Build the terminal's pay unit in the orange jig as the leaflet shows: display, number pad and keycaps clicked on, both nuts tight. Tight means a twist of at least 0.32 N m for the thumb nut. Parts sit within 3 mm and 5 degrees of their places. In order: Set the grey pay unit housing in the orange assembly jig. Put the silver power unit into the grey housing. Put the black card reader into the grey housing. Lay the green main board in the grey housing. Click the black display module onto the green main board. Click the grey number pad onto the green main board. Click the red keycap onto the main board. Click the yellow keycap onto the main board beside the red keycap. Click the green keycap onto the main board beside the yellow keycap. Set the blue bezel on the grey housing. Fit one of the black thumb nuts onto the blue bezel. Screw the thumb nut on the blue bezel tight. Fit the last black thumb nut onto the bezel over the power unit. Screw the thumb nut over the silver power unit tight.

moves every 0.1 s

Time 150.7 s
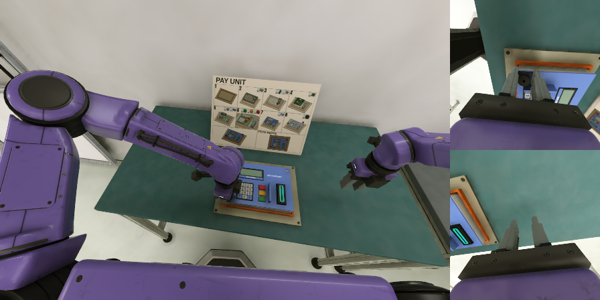C554 R601633306500600500599500486030e607520245 L498645301500600500517500599029e426547303

L500500493499422500500e520471489
L502500493499421500500e524470487
L503500494500421500500e527470485
L504500495500425500500e527472484
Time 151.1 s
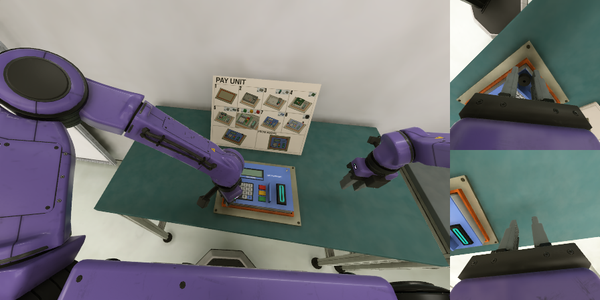C554 R601633306500600500599500486030e606520245 L498645299500600500435500576029e433537299

L503499497500445500500
L501500499500473500471
L499500501500512500500
L497500502500544500500e482517511
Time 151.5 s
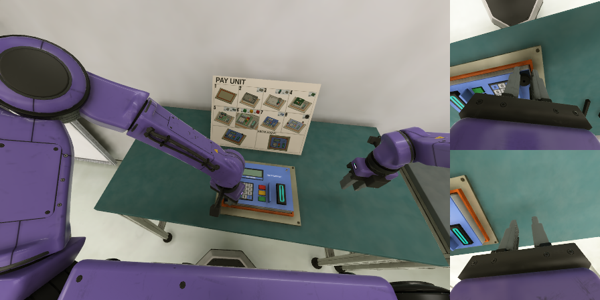C554 R601633306500600500599500486030e606520245 L498645299500600500418500558024e437533296

L496500504500566500500
L496500506500575500500e471531516
L498500506500579500500e473532515
L499500507500579500500e476533513
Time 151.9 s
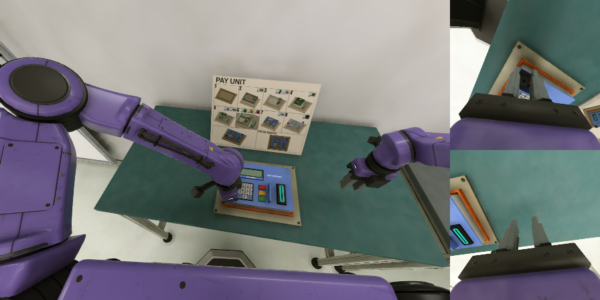C554 R601633306500600500599500486030e607520245 L498645300500600500486500599024e429541301

L500500507500579500500e480532511
L502500506500575500500e485530509
L502500504500555500500e490520506
L501500502500527500510
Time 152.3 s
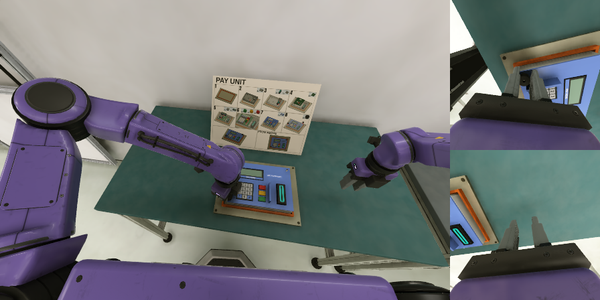C554 R601633306500600500599500486030e607520245 L498645302500600500557500582024e424551304

L499500499500488500505
L498500496500456500500e507484495
L498500494500434500500e512475492
L500500493500425500500e515473491
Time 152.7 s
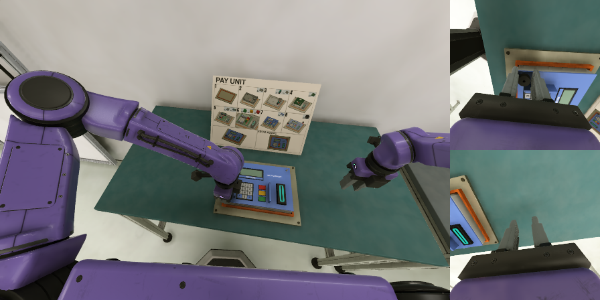C554 R601633306500600500599500486030e606520245 L498645301500600500517500599029e426547303

L501499493500422500500e519471489
L502500493500421500500e522471488
L503500494499421500500e525470486
L504500495499425500500e527472485
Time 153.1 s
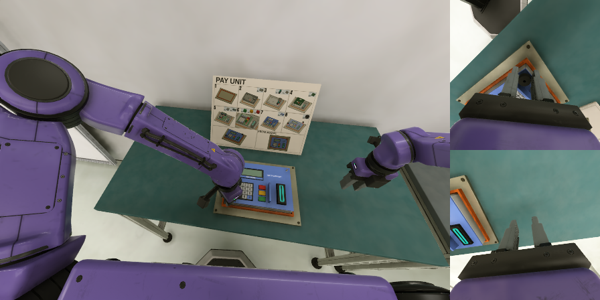C554 R601633306500600500599500486030e606520245 L498646299500600500436500576029e433538299

L503499497500445500500e520479488
L501499499500472500471
L498499501500512500500
L497500502500544499500e482517510
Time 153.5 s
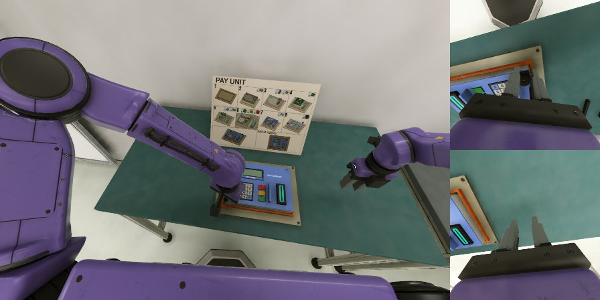C554 R601633306500600500599500486030e606520245 L498645299500600500418500558024e437533297

L496500504500566499500
L496500505500575500500e472531515
L497500506500578500500e474532514
L499500507500579500500e476534513
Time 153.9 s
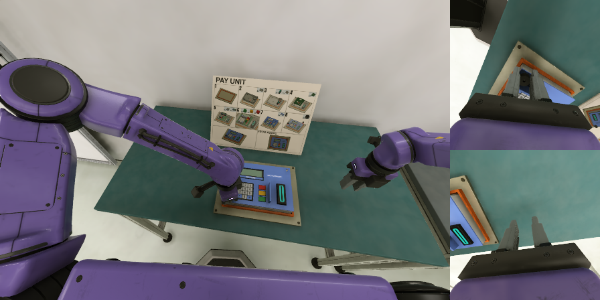C554 R601633306500600500599500486030e607520245 L498645300500600500485500599024e429542301

L500500507500579500500e482530510
L502500506500575500500e485529509
L502500504500555500500e490521506
L501500502500527500510e495510503
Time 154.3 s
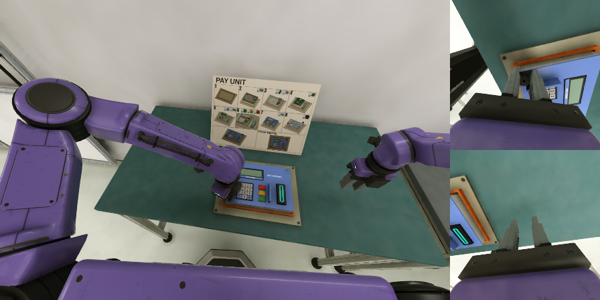C554 R601633306500600500599500486030e607520245 L498646302500600500557500582024e424551304

L500500499500488500505
L498500496500456500500e507483495
L498500494500434500500e512477493
L499500493500425500500e515473491
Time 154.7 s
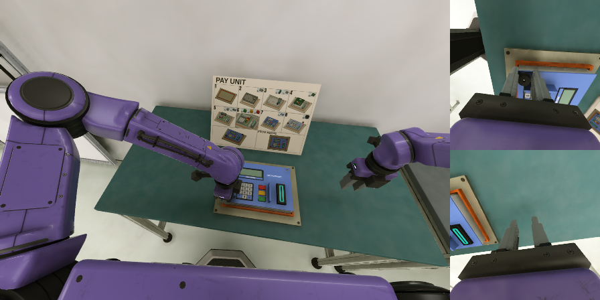C554 R601633306500600500599500486030e606520245 L498646301500600500517500599029e425548303

L500500493499422500500e519471489
L502499493499421500500e523470487
L503499494500421500500e525470486
L504499495500425500500
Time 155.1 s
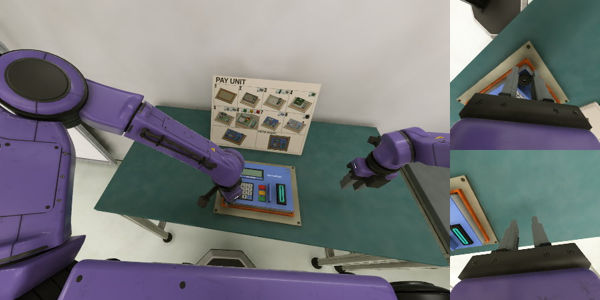C554 R601633306500600500599500486030e606520245 L498645299500600500435500576029e432538300

L503500497500445500500
L502500499500471500471
L499500501500505500500
L497500502500530500500e486513508
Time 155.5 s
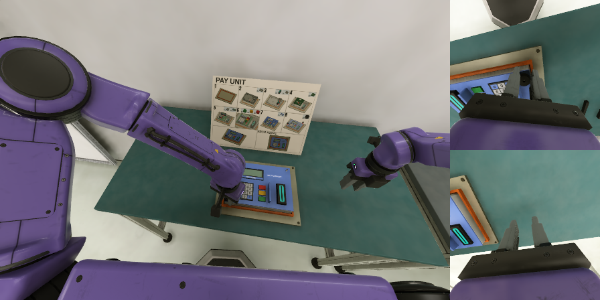C554 R601633306500600500599500486030e606520245 L499646299500600500416500555024e437533297

L497500503500547499500
L497500503500553499500
L497500504500555500500e480522511
L498500504500552500500e482522510
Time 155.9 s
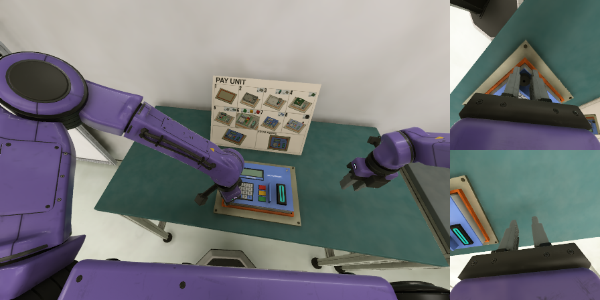C554 R601633306500600500599500486030e607520245 L498645300500600500459500591024e431539300

L499500503500538500500
L499500502500522500500
hold
L500500500
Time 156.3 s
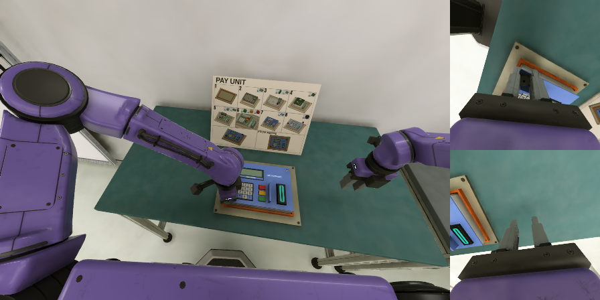C554 R601633306500600500599500486030e606520245 L497646301500600500484500599024e428543302

hold
hold
L500500501500513500500
L500500502500525500500
L500500503500535500500e490514505
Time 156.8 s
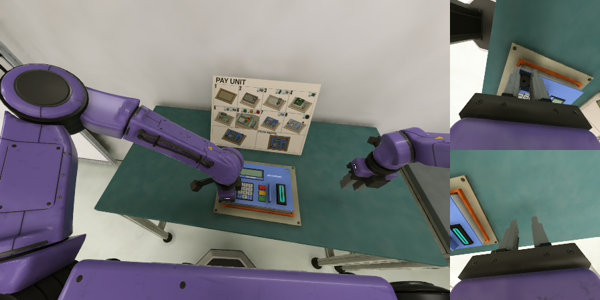C554 R601633306500600500599500486030e606520245 L497646301500600500499500600024e428544302

L500500503500537500500
L500500502500528500500
L500500501500517500500
hold
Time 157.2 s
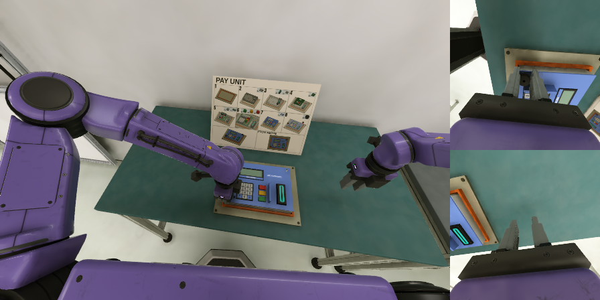C554 R601633306500600500599500486030e606520245 L498646302500600500527500596024e425548303

hold
hold
hold
L501500501500522500500
L502500503500540500500e492515504
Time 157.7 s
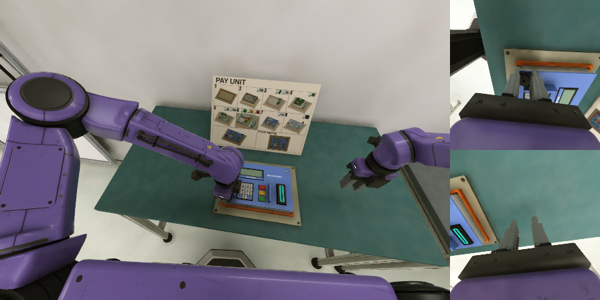C554 R601633306500600500599500486030e606520245 L498646302500600500531500595024e425548303

L502500503500540500500
hold
hold
L500500500
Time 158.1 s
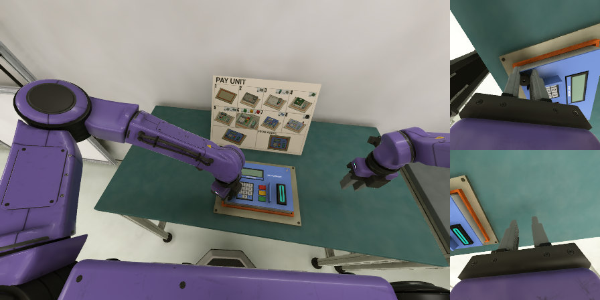C554 R601633306500600500599500486030e607520245 L498645302500600500560500580024e424551304

hold
hold
L499500498500480500510
L498500496500458500505e506485496
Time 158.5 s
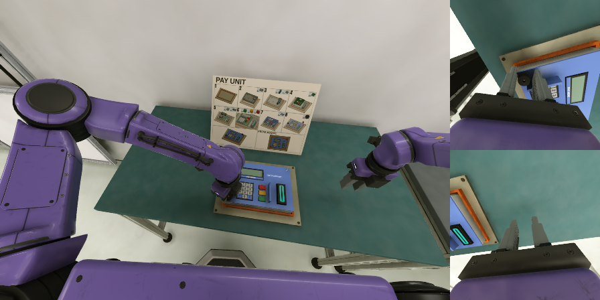C554 R601633306500600500599500486030e607520245 L498645302500600500553500585030e424551304

L498500494500440500500e509479494
L499499493500433500500e512477493
L500499493500430500500e515474491
L501499494500429500500e518473490
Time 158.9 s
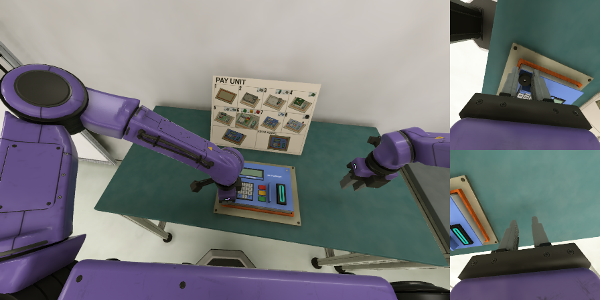C554 R601633306500600500599500486030e606520245 L498645300500600500483500599029e428544302

L502500495500429500500e521473488
L503500495499433500500e522474488
L502500497500451500500e517481490
L501499499500475500471
